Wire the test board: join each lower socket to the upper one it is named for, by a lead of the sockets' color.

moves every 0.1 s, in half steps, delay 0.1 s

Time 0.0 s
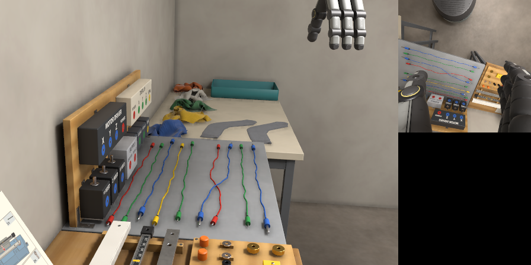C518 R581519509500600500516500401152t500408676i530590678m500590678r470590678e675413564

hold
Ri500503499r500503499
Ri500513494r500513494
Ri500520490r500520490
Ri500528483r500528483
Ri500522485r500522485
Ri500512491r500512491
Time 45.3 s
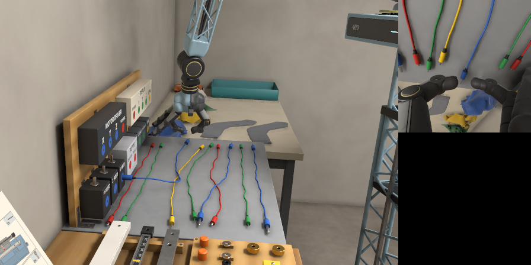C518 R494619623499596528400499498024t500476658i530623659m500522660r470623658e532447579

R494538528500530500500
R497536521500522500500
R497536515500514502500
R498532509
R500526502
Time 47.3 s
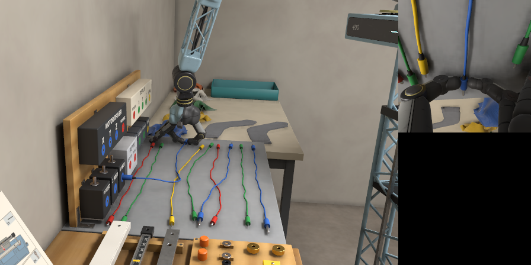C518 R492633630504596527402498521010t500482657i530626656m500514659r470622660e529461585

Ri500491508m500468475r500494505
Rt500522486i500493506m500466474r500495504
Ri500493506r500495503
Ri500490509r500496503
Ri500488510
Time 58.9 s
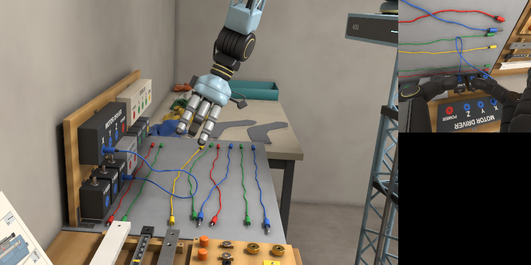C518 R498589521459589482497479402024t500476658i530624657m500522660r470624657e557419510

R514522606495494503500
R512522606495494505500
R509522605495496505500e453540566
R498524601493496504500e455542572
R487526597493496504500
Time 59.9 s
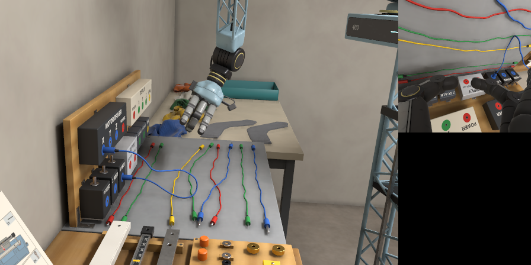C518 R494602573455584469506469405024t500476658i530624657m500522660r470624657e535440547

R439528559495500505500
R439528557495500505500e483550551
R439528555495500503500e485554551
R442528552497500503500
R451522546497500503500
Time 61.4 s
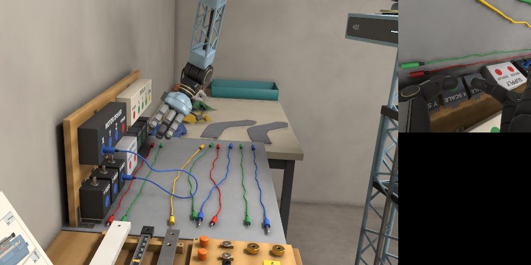C518 R468617595452580463508463408024t500476658i530624657m500522660r470624657e528462569

R484540502
R497534503
R513524501
R524516499
R534508496
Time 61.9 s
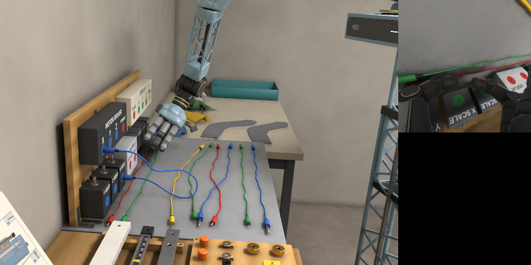C518 R464628595452580463508462408024t500476658i530624657m500522660r470624657e527472571

R542504495
R546500496
R548500495
R546498496
R544498496
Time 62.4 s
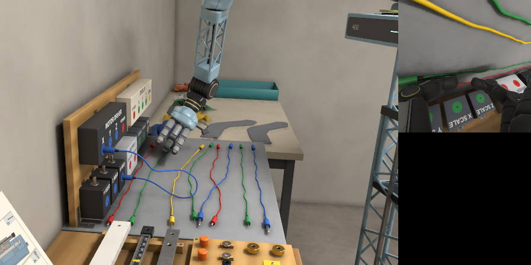C518 R475629594452580464508463408024t500476658i530624657m500522660r470624657e527471571

R536492498
R526484498500500500500
R510470500500508500500
R501464504500516500500
R497470507500526498500e504464483
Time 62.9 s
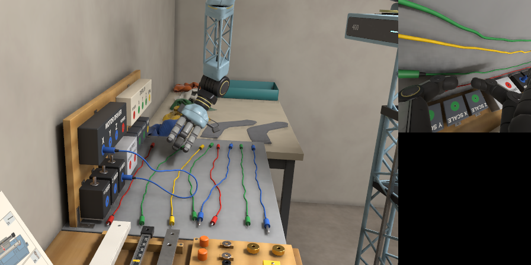C518 R484625594451580465506463407024t500476658i530624657m500522660r470624657e527466570

R502482510500534498500
R502486510500538498500
R503488512500538500500
R505490513500538500500
R505490511502538498500
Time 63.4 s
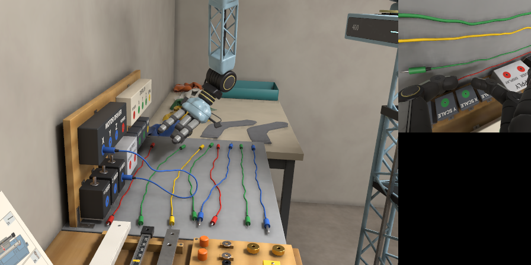C518 R483620596443580480478462410024t500476658i530624657m500522660r470624657e528458566

R504490509502538498500
R504492509503538497500
R505494511503538497500
R505494511505538497500
R505494511505538495500
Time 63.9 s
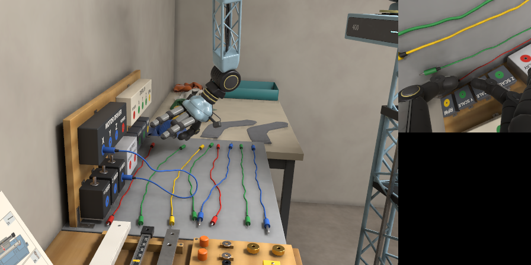C518 R485617600441581502448464423024t500476658i530624657m500522660r470624657e530453558

R502496510507538494500
R502498510506538492500
R504500509506538490500
R503498512506538490500
R503500512508536488500
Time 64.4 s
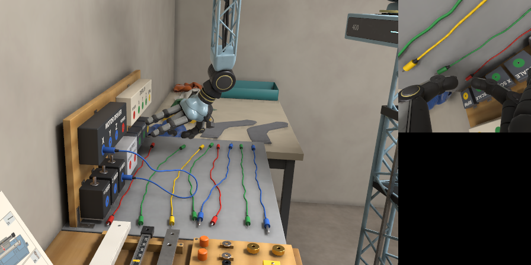C518 R486617603451584524422470445024t500476658i530624657m500522660r470624657e531451545

R502502510507536486500
R502504510507536486500
R502504510505536487500
R503502512505536485500
R503502512503536485500
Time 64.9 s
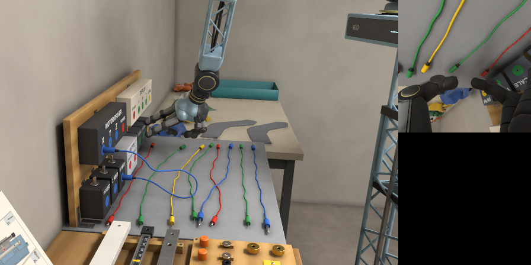C518 R487617606472587541405482473024t500475658i530624657m500522660r470624657e534455532

R502504510503534485500
R503504512500534484500
R502504510500532484500
R501502506500522492500
R500500502
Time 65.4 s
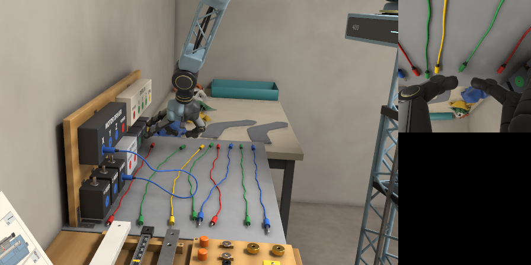C518 R489618609499588547400496505024t500475658i530624657m500522660r470624657e534463527

hold
hold
R497510507500516500500
R496520511500532498500
R497526515500538498500
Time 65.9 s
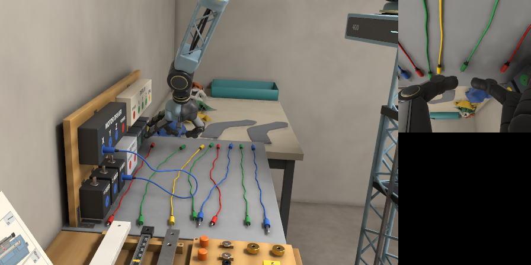C518 R489619610503588547401496513024t500476658i530624657m500522660r470624657e534465526

R497524515500538500500
R499522513500538500500
R499524513500538500500
R499530515500536500500
R499534513500532500500
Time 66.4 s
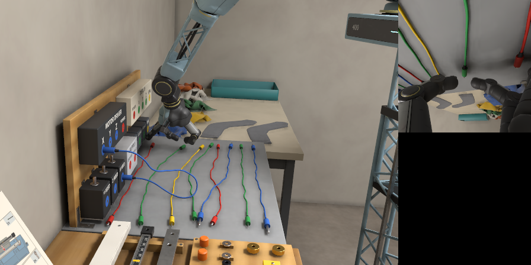C518 R489625613520588543412497547024t500476658i530624657m500522660r470624657e531478532

R499534506500520500500
R498530502
R500518500
hold
hold
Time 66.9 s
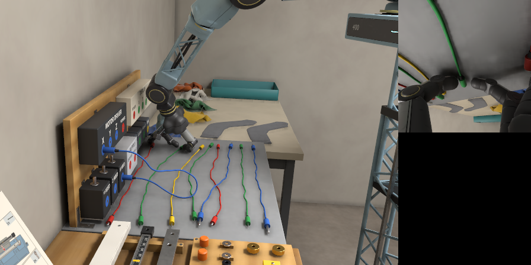C518 R488632615525588540420496560023t500476657i530628654m500522660r470624657e530487536

R500508500
Rt500500501i500496504m500499500
Rt500504501i500497503m500495500
hold
Rm500495500
Rt500503501m500495500
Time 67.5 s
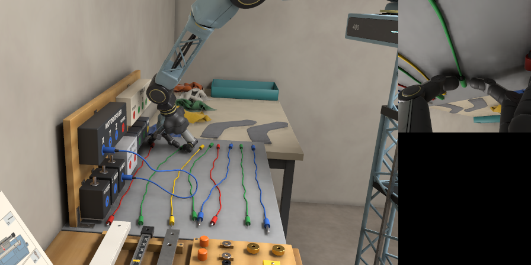C518 R488632615525588540420496560018t500478657i530628654m500519660r470624657e530486536

Rm500495500
Rt500503501m500495500
Rt500503501m500495500
Rt500500501m500500501
Rt500507496i500493506m500487492r500497503
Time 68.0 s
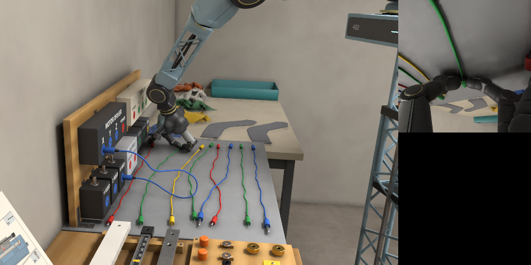C518 R488632615525588540420496560009t500481657i530628654m500513660r470624657e530486536

R500508502t500515491m500475481r500493506
Rt500521486i500493506m500467472r500493506
Ri500493506r500492506
Rt500523486m500465472r500492506
Ri500493506r500492506
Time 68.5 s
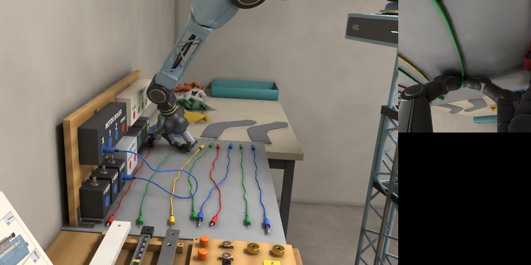C518 R488632615525588540420495560006t500482656i530627654m500512660r470617663e530486536

Rr500492505
Ri500493506r500492505
Rm500465470r500493504
Rr500492504
hold
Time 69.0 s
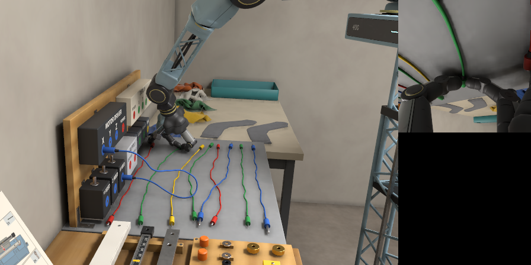C518 R488632615525588540420495560005t500483657i530626655m500512660r470605671e530486536

R502504500r500494503
R500490498r500494503
R499472496
R497460495i500493506m500464470
R497458495t500519487i500492506m500468474r500497501
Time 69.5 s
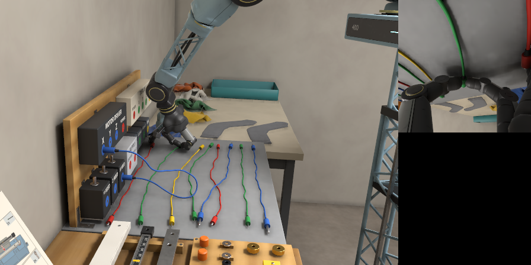C518 R488629615525588540420496560005t500483657i530621659m500512661r470596676e530484535

R497474497t500517488i500492506m500473479r500494502
Rt500515490i500492506m500478484r500493503
Rt500511493i500492505m500483489r500495502
Ri500492505r500500499
R502498500500498500500i500492505r500503498
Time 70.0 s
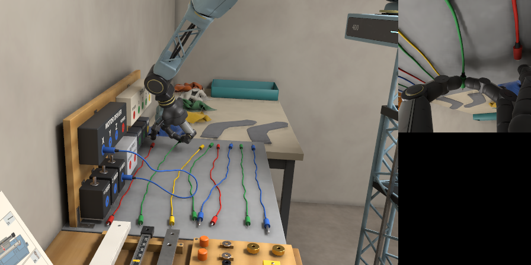C518 R488624614526588539420497560005t500482659i530610667m500510660r470589679e530480535

R505488493500484502500i500492505r500505498
R507478486500468502500i500492504
R511472483500462502500t500513491i500491504m500481487r500503499
R511472483501462504500t500515490m500478485
R511474485501462504500t500517488m500475481
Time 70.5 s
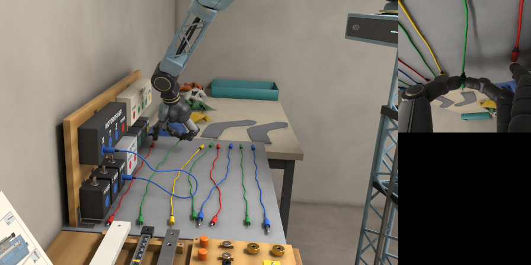C518 R489620612517588544410496544005t500482658i530598674m500510660r470593677e532472530

R511476485501460504500t500519486m500471478r500501500
R508478482501462504500t500521484m500469475
R506480482501462506500t500523482m500466471
R506486480500462508500
R505488478498462511500t500526482m500464471
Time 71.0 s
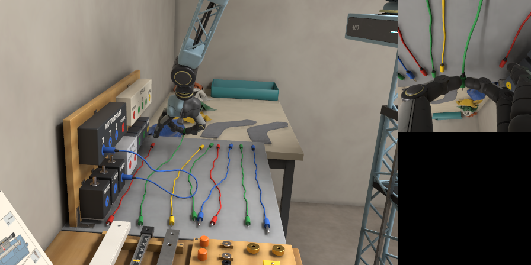C518 R490614607497588547401492509005t500482658i530595676m500511660r470595676e535458525

R503490479498464511500
R503492479498464511500
R501496477496464511500
R499498476495464513500
R499502476493464514500
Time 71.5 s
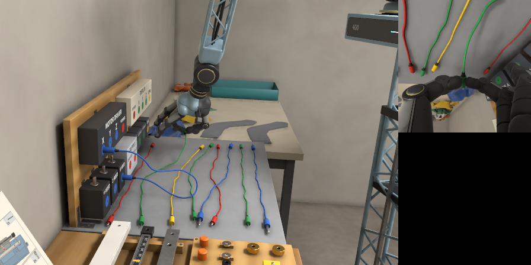C518 R491612601473587540405482475004t500483659i530595676m500511661r470595676e536448528

R499506476493464514500
R496506474491464516500
R496508474489464517500e484498573
R496508474487466515500e484502582
R495508477487466513500e485510579
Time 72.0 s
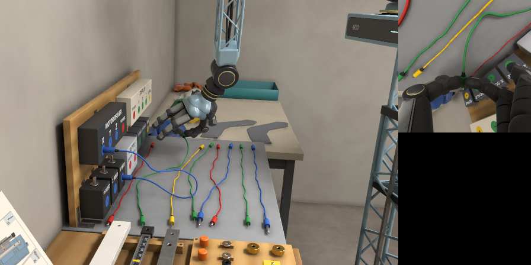C518 R489613594451584522421468447004t500483659i530595676m500511661r470595676e534446541

R494510475487464513500t500525480e486514575
R494510475484464512500e488518574
R493510477484464510500
R491510479484464510500
R489510480482466510500
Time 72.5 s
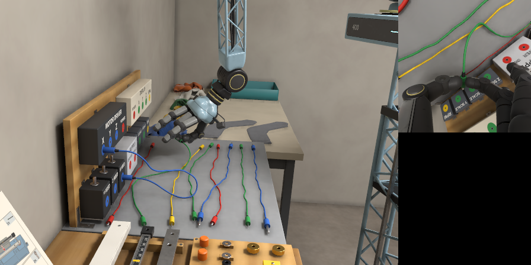C518 R488615586439579494446453430004t500483659i530595676m500511661r470595676e531449559

R487512480481466508500
R481512482481464508500
R478514482481464506500
R469514489481464506500
R459518493482466504500
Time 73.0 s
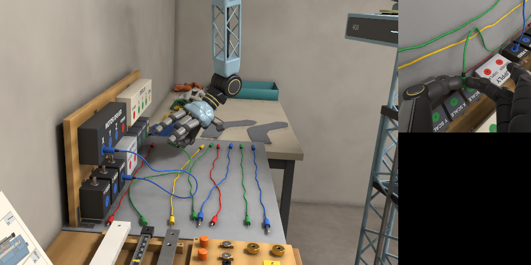C518 R484617579440571463474439426004t500483659i530595676m500511661r470595676e529457576

R445520502482468502500
R440520507484472502500
R461512509490484500500
Rt500524480i500499501m500465472r500499500
R498500500t500522483m500468476
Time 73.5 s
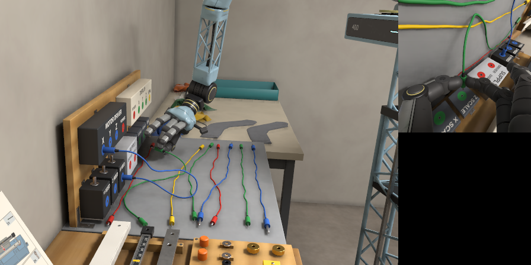C518 R472621578451563439494428431004t500483659i530595676m500511661r470595676e529470587

Rt500519485i500495503m500472481r500495502
R498502502500500502500t500516488i500493503m500477485r500494503
Rt500513490i500496501m500481489r500496502
Ri500501499m500481488r500501500
Ri500504498r500504498
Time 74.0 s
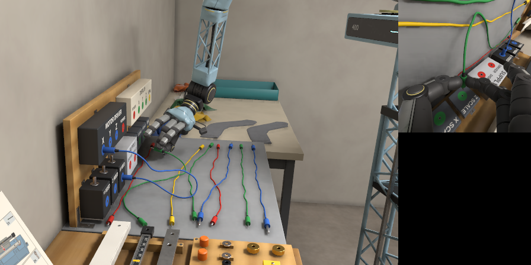C518 R472622578451562439494428431005t500483659i530589679m500511662r470589679e529470587

hold
hold
R513496503500500498500i500502499r500502499
R524494507499500496500
R520494506
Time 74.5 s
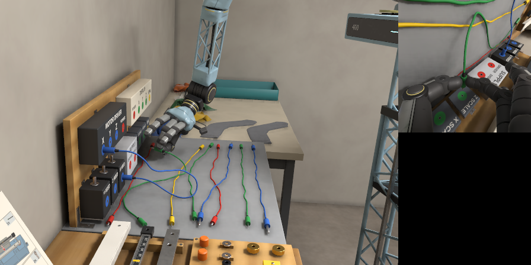C518 R472621578451562439494428431005t500483659i530592677m500511662r470593677e529470587

hold
R502500500500498498500
R500500500
hold
R498500500502502502500
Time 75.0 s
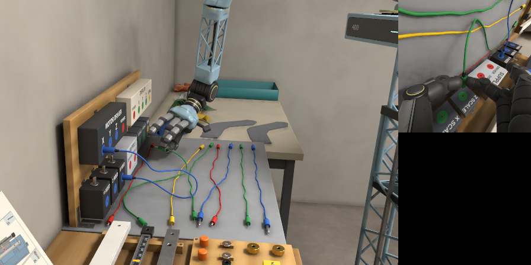C518 R475621579453563439493428431005t500483659i530593676m500511662r470594677e529469588

R483504498505506505500
R467506497508512508500
R458508497508514510500
R458506497510514510500t500515489i500501500m500477485
R458506497511514512500t500518487m500473481r500501500
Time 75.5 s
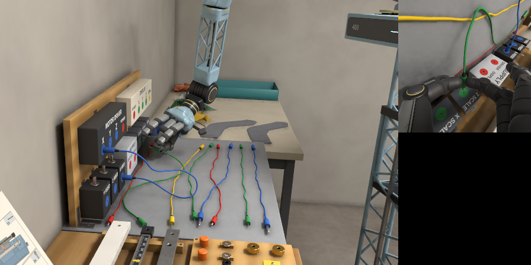C518 R469622579445563445492431428005t500483659i530593676m500511662r470594677e529469586

R458504495509514512500t500520485m500470478
R467506497506510509500t500522483m500467474
R475504499i500499500r500497501
R482504500t500519486i500499501m500472479
R484504500502502500500m500472480
